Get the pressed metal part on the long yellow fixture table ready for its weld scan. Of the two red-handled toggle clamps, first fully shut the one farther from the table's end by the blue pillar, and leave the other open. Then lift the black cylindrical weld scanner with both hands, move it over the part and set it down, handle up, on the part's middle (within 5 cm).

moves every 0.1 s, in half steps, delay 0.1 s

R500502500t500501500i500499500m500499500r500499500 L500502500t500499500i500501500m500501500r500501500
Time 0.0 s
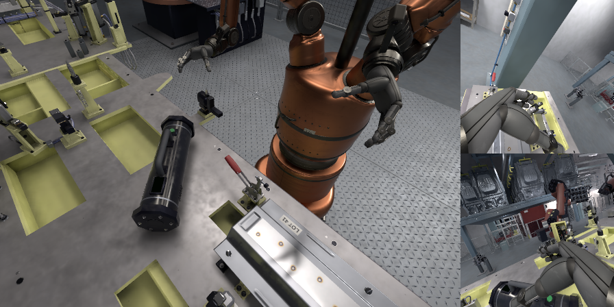C548 R471601440495533406401488501081t513490603i518589604m503590605r489590602e515520498 L554561327415523453448466578081t513510603i518411604m503411605r489410602e637502395

R498506494503500500500t500511501i500489501m500489500r500489500 L497510505497504497500t500489501i500512501m500512500r500512500
R491512487508500501500t500512503i500494502m500496501r500494500 L491522514494510490500t500493502i500504501m500502500r500507500
R485520476513502502500t500507501i500494501m500496500r500496500 L484536522490516482500t500477503i500513502m500508500r500508500
R481524469517502504500t500503500i500497500m500496500r500496500 L478544527486520478500t500496500i500504500r500504500
R478528466520502504500t501514501i500492501r500496500 L477552531483524478500t500501499i500502500m500504500
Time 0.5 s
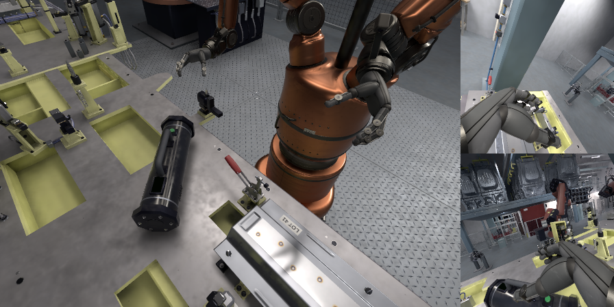C548 R468604435494541409401487501068t513500605i518579606m503582606r490582602e514521495 L551568332413530460453478586059t513493606i518424607m503420605r490420602e633503393

R476530463522502504500t500500499i500499499m500496500 L475556532483526478500t500507498i500499499m500503500
R474532461524502503500t500511500i500495500m500496500 L474560534484524479500t500498500i500502500m500503500
R474532461524502503500t501525496i500486499m500492499 L472564535483524478500t501477499i500513500m500508499
R474532461524502506500t500503500i500498500m500497500 L472566535483526478500t500492500i500503500m500502500
R476532460524502506500t500487499i500507499m500503500 L472568538484526479500t501482498i500509500m500505500
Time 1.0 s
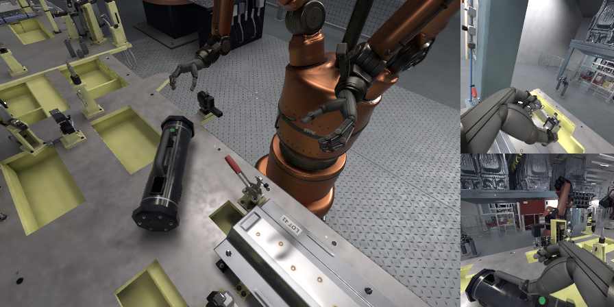C548 R460613425490559420402483499037t513521605i518568606m503574605r490579602e511524485 L543584342413544475473501596044t513485605i518431606m503426605r490422602e621507386

R476532460522502504500m500505500 L469572538483526480500t499513499i500492499m500496500
R476530463522504504500i500506499 L468574539481528482500
R477528464521504503500 L467578542481526482500m500496500
R481526466518502503500t500498500 L469580543479526482500t500507500
R482524470517502504500 L466582546479526482500
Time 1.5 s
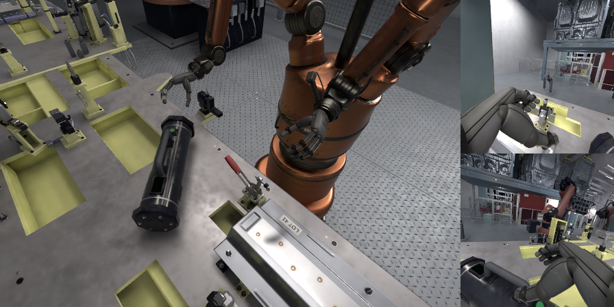C548 R454621415487573433402480497065t513501604i518578605m503578605r490579602e510528472 L535605353418556488500521598062t512497604i518423605m503423605r490422602e601518378

R483522475517502504500 L464584547480526483500
R486518478513502502500 L463584549480524483500
R487516482510500502500 L464586553477524483500
R492512488507500502500 L464584556476522481500
R496506495 L462584557476520481500
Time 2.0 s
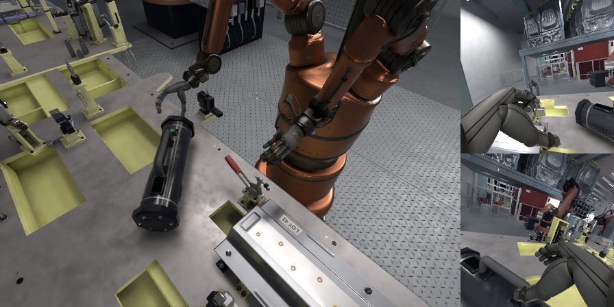C548 R450626410484580442403478496065t513501605i518578605m503578605r490579602e510531464 L525628367427568492527539588063t512499605i518423605m503423605r490422602e578537377

L465576557477518483500
L470564553480514483500
L474554546484512485500
L479544537487510488500
L486528523491506492500
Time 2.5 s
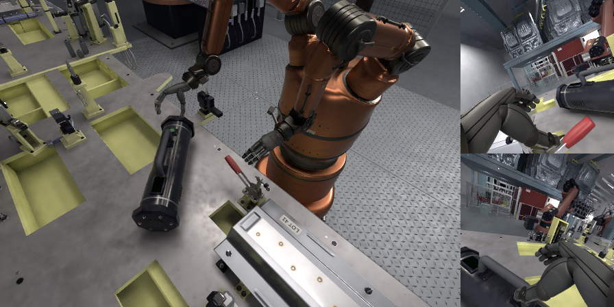C548 R450626410484580442403478496065t513501605i518578605m503578605r490579602e510531464 L517645380436576489544548576063t512499605i518423605m503423605r490422602e563551387

L494512511496502495500
hold
hold
hold
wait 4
L484524500t500496500i500506500m500505500r500505500
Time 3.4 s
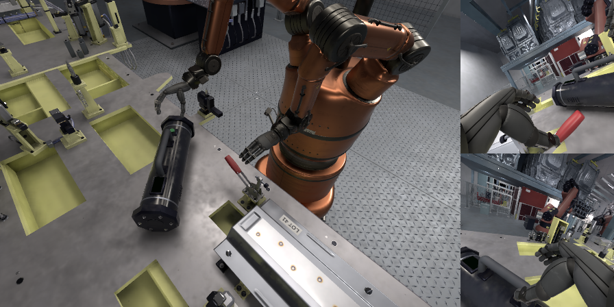C548 R450626410484580442403478496065t513501605i518578605m503578605r490579602e510531464 L516647382438577488546549574063t512499605i518423605m503423605r490422602e562552388

L466544501
R500504500 L456554501500502500500i500506500m500505500r500505500
L453558501t500497500i500506500m500505500r500505500
L457554500t500496500i500506500m500505500r500505500
L466544498500502500500i500505500m500505500r500505500
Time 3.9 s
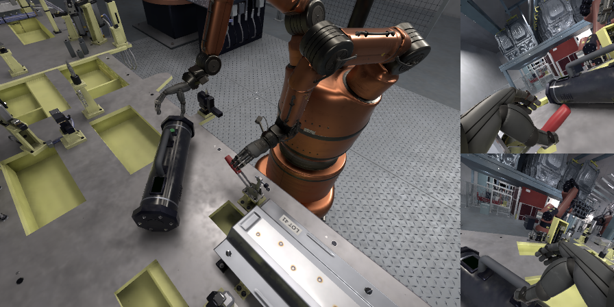C548 R450626410484580442403478496065t513501605i518578605m503578605r490579602e510531464 L506659382438577489547549574051t513494605i518431605m503430605r490429602e558566390

L473534497t500497500i500505500m500505500r500505500
L482524497t500496500i500505500m500505500r500505500
L489514499t500496500i500505500m500505500r500505500
Lt500496500i500505500m500505500r500505500
L500504500t500496500i500504500m500505500r500505500
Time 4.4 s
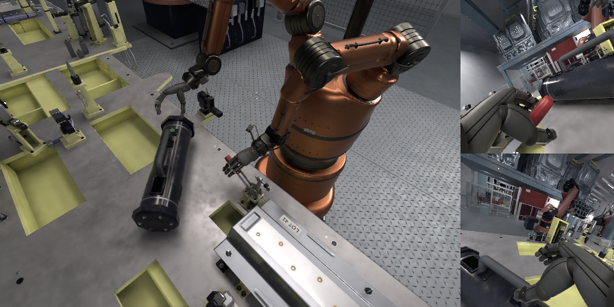C548 R450626410484580442403478496065t513501605i518578605m503578605r490579602e510531464 L500666381438577489547549573038t513489605i518439605m504437605r490437602e557571391

L500504500t500495500i500504500m500505500r500505500
L497504500t500495500i500504500m500505500r500505500
L497504500t500495500i500504500m500505500r500505500
Lt500494500i500504500m500505500r500505500
Lt500494500i500504500m500505500r500505500
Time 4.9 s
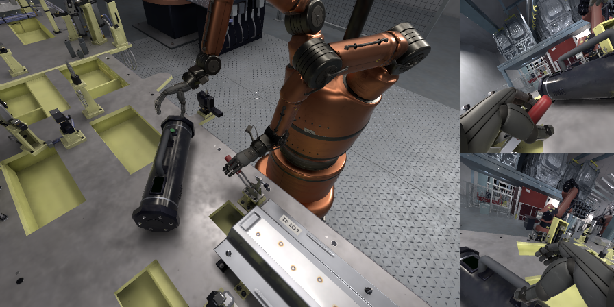C548 R450626410484580442403478496065t513501605i518578605m503578605r490579602e510531464 L500666381438577489547549574025t513482605i518445605m504445605r490444602e557572391

Lt500494500i500504500m500505500r500505500
Lt500494500i500505500m500505500r500505500
Lt500494500i500505500m500505500r500505500
L502498499503500503500t500494500i500505500m500505500r500506500e500490503
L506488495508498506500t500499500i500505500m500505500r500506500
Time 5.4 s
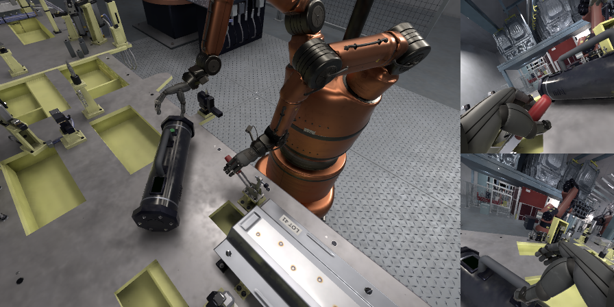C548 R450626410484580442403478496065t513501605i518578605m503578605r490579602e510531464 L500666381437577489547548574009t513474605i518452605m504453605r490452602e556572391

L509476489515494511500i500505500m500505500r500505500
L512468484523492514500t500493498i500502499m500501499r500505500
L515464481527494516500t502480493i499507496m500503497
L520462477529494517500t504467484i499514492m500506495
L522464473530494519500t506462476i499518489m501509494
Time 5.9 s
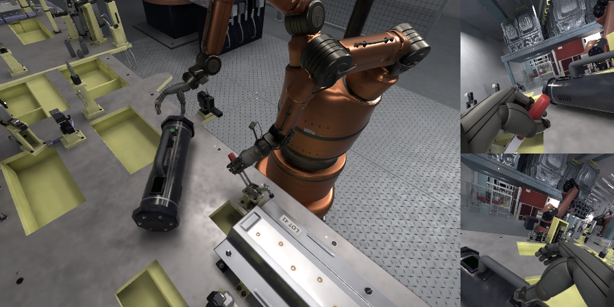C548 R450626410484580442403478496065t513501605i518578605m503578605r490579602e510531464 L503659378429570500538539584000t512467603i517459603m504458604r490459603e562565382

L525468470531494518500t505473484i499514492m501506497
L528472468533494516500t504483491i500510495m500503499
L529476466533496516500t502492496i500505498m497501500
L529482466533498516500t501499499i500501500m498499501r500501500
L529486466529498515500t500506502i500497502m499497502
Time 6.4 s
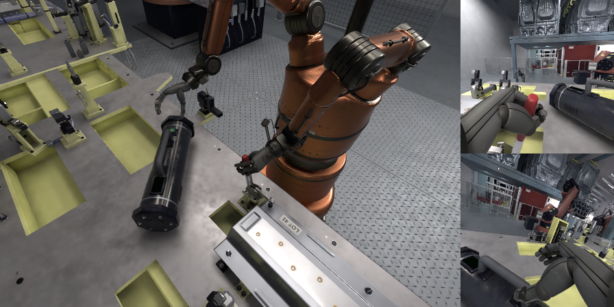C548 R450626410484580442403478496065t513501605i518578605m503578605r490579602e510531464 L510650371418555514528517594000t512461601i519458604m504458604r490460603e574560369

L526492469526498512500
L526494469523500511500m500499501
L528496468519500510500t501484494i499507496m500504498r500502499
L526498469514498507500t504465483i498516491m501509495r501504498
L523500469508498503500t506455474i498520488m501511494r501505497
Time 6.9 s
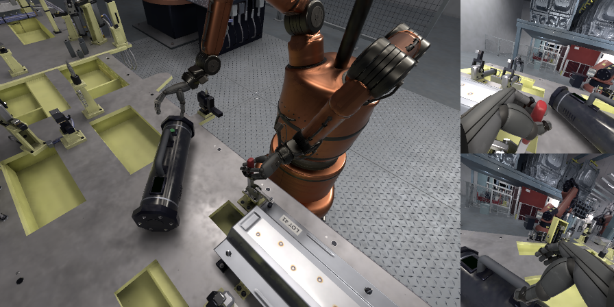C548 R450626410484580442403478496065t513501605i518578605m503578605r490579602e510531464 L513647367413542525527500596004t513476604i518460604m503458604r489459604e581561362

Lt505458475i499513492m501507496
Lt506463477r501506497
Lr502507497
R501500502 Li499513492
L514500477r502506497
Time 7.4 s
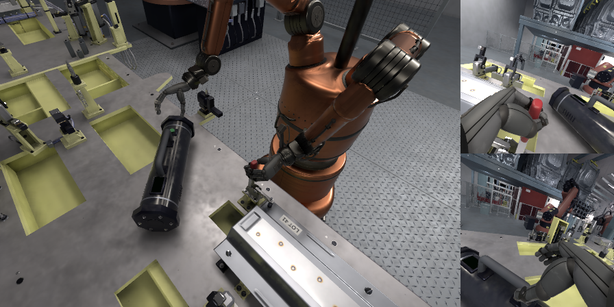C548 R450626410484580442403478496065t513501605i518578605m503578605r490579602e510531464 L514647366412540525526498597000t512469603i517464601m505463601r489459603e582561361

hold
R503502497 L513500481t505466482i499510495m499501499r500503498
L509502492t502487495i500492502m499488503r499487502
L506502498t500518502i502473505m500470505r499471501
Lt500532501i501465503m501463503r500467499
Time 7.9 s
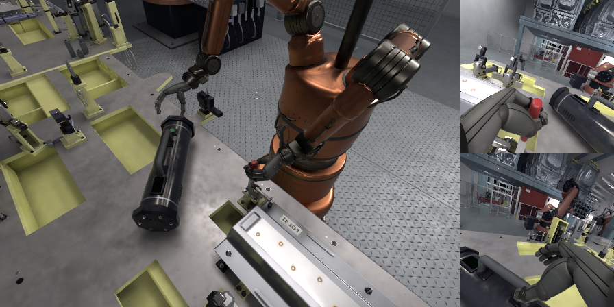C548 R450626410484580442403478496065t513501605i518578605m503578605r490579602e510531464 L515647366412540524525498597000t513467603i517458603m505457603r489452604e582561362

R502502499 L508500493t500536500i500472501m499474501
R500502500 L506500500t500523499i499481499m498484499r501488498
R500502503 L504492502497502500500t500508499r501495499
L509472498493504498500t500500501
R500500500 L500460500486506496500
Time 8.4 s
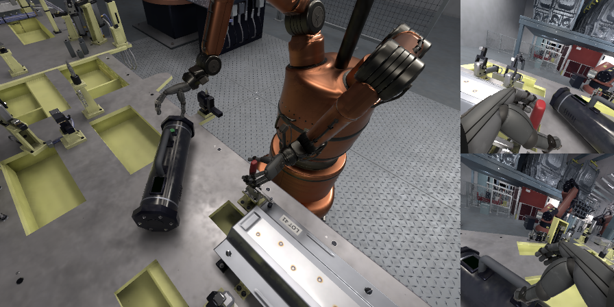C548 R450626410484580442403478496065t513501605i518578605m503578605r490579602e510531464 L516645365412541525527499596067t513502604i518422606m503422605r489422603e584557361

R502500499 L478460508478510493500e485452529
L458466518471514491500t500499500
L446474523467514492500
R500502500 L440480526467514492500
L440486526468514491500
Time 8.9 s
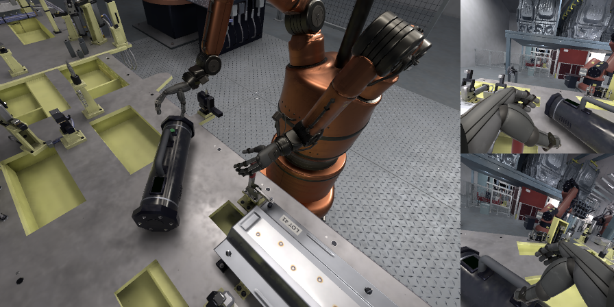C548 R450626410484580442403478496065t513501605i518578605m503578605r490579602e510531464 L507636369418553522538520590066t513500605i517422606m503422605r490422602e577549371

L441488527465514491500
L440490529465514491500
L439492527467514492500
L439494527467514492500
R500502500 L441496527468514491500
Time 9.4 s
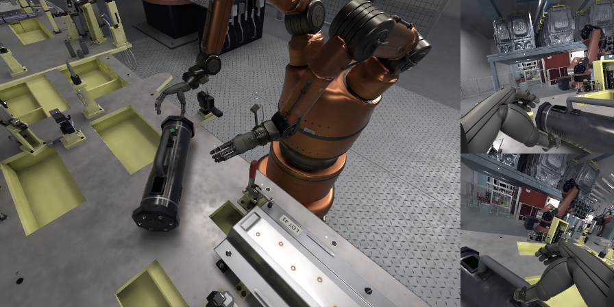C548 R450626410484580442403478496065t513501605i518578605m503578605r490579602e510531464 L491633376426565514552543574066t513500605i517422606m503422605r490422602e567547383

L440498529467514489500
R497506500 L439498527465514491500
R493514501499498496500 L439500527467514492500e472508553
R487520501498498494500 L440502526467514492500e472514553
R484524500496498493500 L439502527467514492500
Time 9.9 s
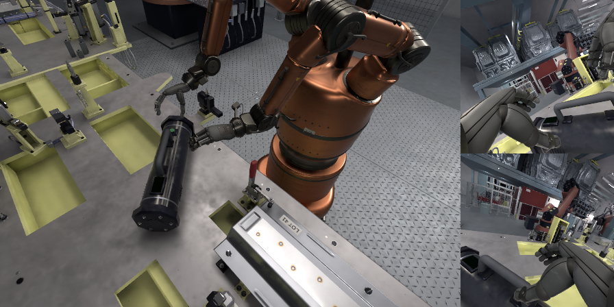C548 R449628410486580442402479495065t513501605i518578605m503578605r490579602e508533464 L474633383433574501565558550066t513500605i517422606m503422605r490422602e559550397

R486524499496498493500 L439504524468514491500
R486524502498498491500 L440506523468514491500
R486520499496498493500 L445508522468512491500
R487520501496498493500 L451510519471512494500
R490518501 L458512513476510494500
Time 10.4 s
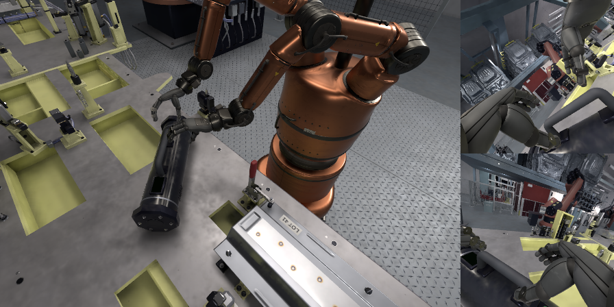C548 R445634410493579439401486494065t513501605i518578605m503578605r490579602e503539467 L458634389439578486575563522066t513500605i517422606m503422605r490422602e553558408

R490516501499500496500 L467516508479508494500
R494510500497500497500 L478514506486506496500
R498506501 L490508504
hold
hold
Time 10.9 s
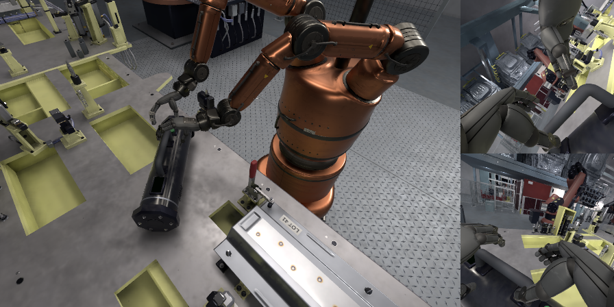C548 R443636410495578438401489494065t513501605i518578605m503578605r490579602e502541468 L451637390441578480578562509066t513500605i517422606m503422605r490422602e552564410

L502502499
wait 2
L500500500
R500500500e508500501 Le501498504
Re511502504 Le504500505
Re512506508 Le507502502
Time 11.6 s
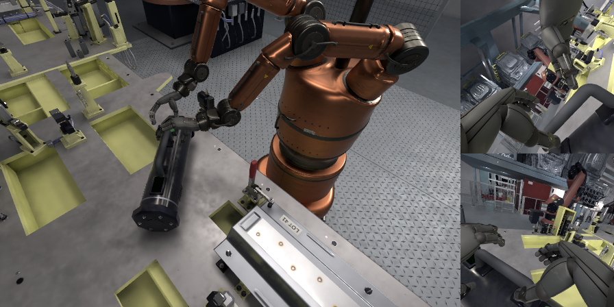C548 R443636410495578438401489494065t513501605i518578605m503578605r490579602e503542468 L451637390441578480578562509066t513500605i517422606m503422605r490422602e552564411

Re514506509 Le507502502
Re514508509 Le507504502
R500500500e512506508 Le507502502
R502502499e510506505 L500502500e506502500
Re505502503
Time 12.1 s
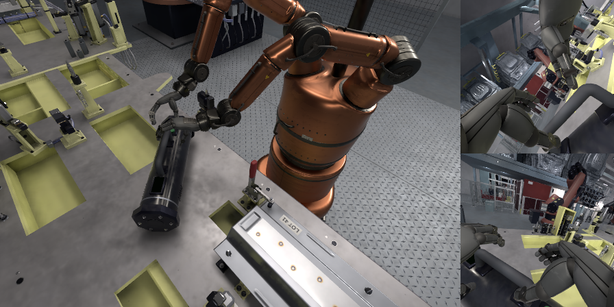C548 R443636410495578438401489494065t513501605i518578605m503578605r490579602e506544470 L451637390440578480578562509066t513500605i517422606m503422605r490422602e554566411

hold
hold
hold
hold
R501516486503502503500t500505500i500494500m500495500r500495500 L488514486498502501500t500496500i500504500m500505500r500504500
R501532470504504505500 L476528473498502504500
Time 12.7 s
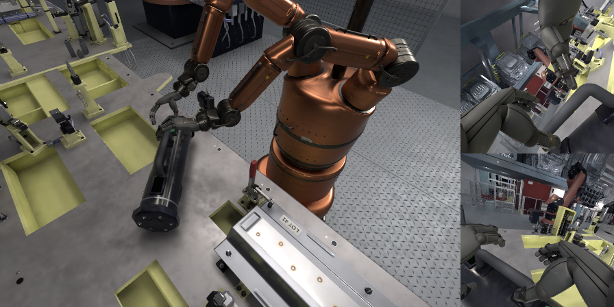C548 R443636410494578438401489494065t513501605i518578605m503578605r490579602e506545469 L451637390440578480578562509066t513500605i517422606m503422605r490422602e553568410

R500544460505504506500t500505500i500494500m500495500 L468540470501502504500t500496500m500505500r500504500
R497544463507504508500t500505500i500494500m500495500r500495500 L465542475501504504500t500496500i500504500m500505500r500504500
R496540469507504508500t500504500i500494500m500495500r500495500 L467540481498504504500t500496500m500505500r500504500
R496534474505504506500t500504500i500494500m500495500r500495500 L474534486500504503500t500496500i500504500m500505500r500504500
R497528481504504505500t500504500i500495500m500495500r500495500 L479528492500502503500t500496500i500504500m500505500r500505500
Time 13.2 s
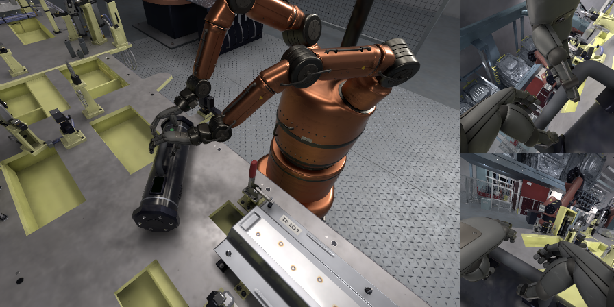C548 R442647400488581442401483497048t513508605i518568605m503570605r490570602e506554454 L442647383437576481576565506052t513494605i517428606m503430605r490428602e552588404

R498520486503504503500t500504500i500495500m500495500r500495500 L485520495t500496500i500504500m500505500r500505500
R501512492t500504500i500495500m500495500r500495500 L493510498t500496500i500504500m500505500r500505500
Rt500504500i500496500m500495500r500495500 Lt500496500i500505500m500505500r500505500
Rt500504500i500496500m500495500r500495500 L500502500t500496500i500505500m500505500r500505500
Rt500504500i500496500m500495500r500495500 Lt500496500i500505500m500505500r500505500
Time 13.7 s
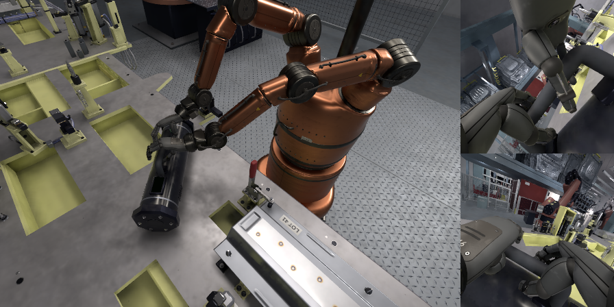C548 R442650398485582444402482499035t513514605i518561605m503562605r490563602e507556451 L439650382436575482575565506039t513488605i517434606m503438605r490436602e552594404

Rt500504500i500496500m500495500r500495500 Lt500496500i500506500m500505500r500506500
Rt500505500i500496500m500495500r500495500 Lt500495500i500506500m500505500r500506500
Rt500505500i500496500m500495500r500495500 Lt500495500i500506500m500505500r500506500
Rt500505500i500496500m500495500r500495500 Lt500495500i500506500m500505500r500506500
Rt500505500i500496500m500495500r500495500 Lt500495500i500506500m500505500r500506500
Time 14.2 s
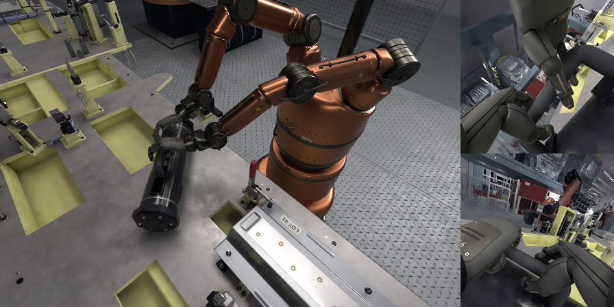C548 R442650398485582444402482499022t513520605i518555605m504555605r490555602e507556451 L439650382436575481575566506025t513482605i517443606m503445605r490445603e552594404

Rt500505500i500496500m500495500r500494500 L500502500500502500500t499495500i500506500m500506500r500506500
Rt499505500i500496500m500495500r500494500 Lt499495500i500507500m500506500r500506500
Rt499505500i500496500m500495500r500494500 Lt500495500i500507500m500506500r500506500
Rt500505500i500495500m500495500r500494500 Lt500494500i500507500m500506500r500506499
Rt500506500i500495500m500495500r500495500 Lt500494500i500507500m500505500r500505499
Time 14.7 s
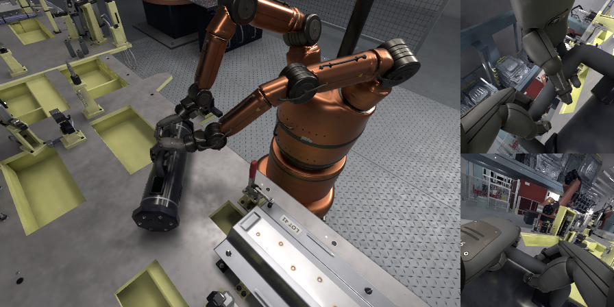C548 R442650398485582444402482499008t512527605i518549605m504547605r490547603e507556451 L439650382436575482575565505008t513474605i517453606m503454606r490454603e552594404

R500498500t500502500i500495500m500495500 L500498500t500494500
R500484500t502515495i499492497m500497498r500497500 L500484500t501491497i500507497m500502498r500506500
R500466500t504530484i499483491m500494495 L501466502500498500500t503475489i499516493m501506496r500505500
R497442500498494501500t507541474i499476486m501491493 L503440500500494503500t506461477i498523488m501509494r501505498
R494416502498490504500t508538476i500477487m501493496 L504414502498490504500t506458474i498522487m501509495r501506497
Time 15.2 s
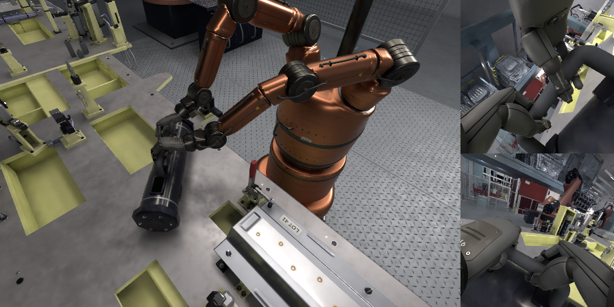C548 R442648397487582445402483498000t510532603i515547605m503540602r490542603e508553453 L439648382438576482576564507000t513472604i516458605m504461603r489460603e552588405

R495402507500484503500t509534479i501476487 L507406502500486503500t505462477i499522487
R497410503498480501500t507531481r500499500 L508408503500482500500t503466479
R497422500498482501500t506532480i499475486m499493496 L507418502500482500500i498520488m500501499r501504498
R498434501498484501500t506532480m498494497 L507430505498486501500
R503456500 L505454503498492501500
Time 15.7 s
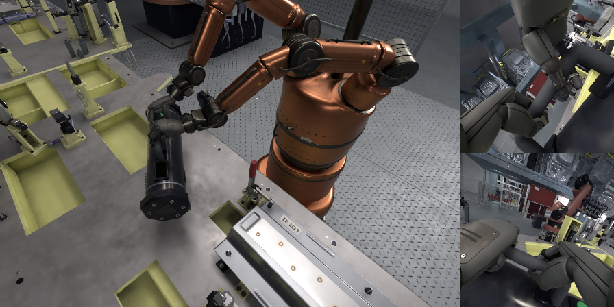C548 R440629398494582443403482484000t512535602i517547605m505539602r490541603e508543466 L441629381440575473574566517000t514467602i517460604m504466600r489462601e552571413

hold
hold
Lt503467480r502505498
R507486499500498500500 L507484499500498500500
R521476482498492501500 L524474482502494499500
